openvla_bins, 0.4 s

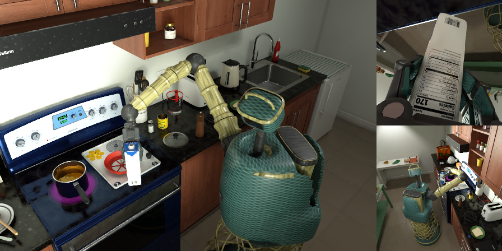R -273 160 1553, 10 97 -21, 99 -7 14, 66. Base. Camera 1224, 2 -82 -57

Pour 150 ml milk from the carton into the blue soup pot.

124 125 127 128 128 128 145 128 128 128
